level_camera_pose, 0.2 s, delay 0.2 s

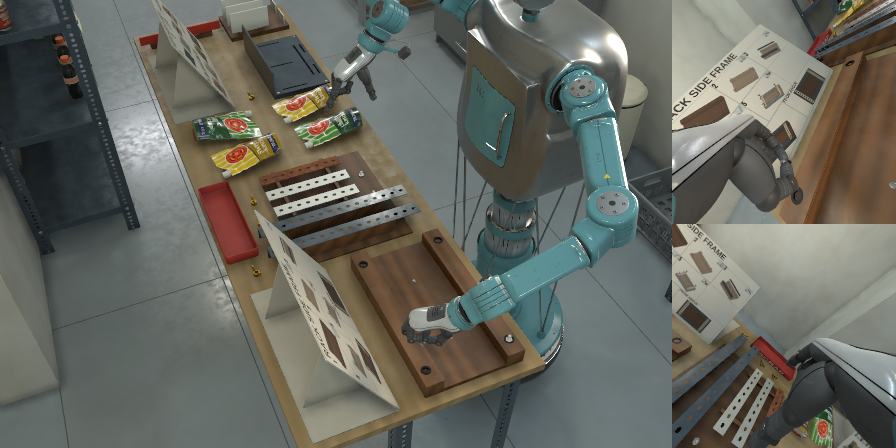R 1 1010 1440, 0 100 0, -93 0 -37, 72, tips 15 -12 123, 16 105 124, 6 44 74. L 138 1235 897, -8 100 2, 98 8 -16, 0, tips 18 -36 106, 19 -54 108, 7 -44 65. Base. Camera 2178, -2 70 71, 100 3 0
R500752610500600500407500463072t500500500i500500500m500500500 L534809474492600502598508484000t500500500i500500500m500500500 B500500500

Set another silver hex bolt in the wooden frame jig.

L536815466492600501599508485000t500497498i500503498
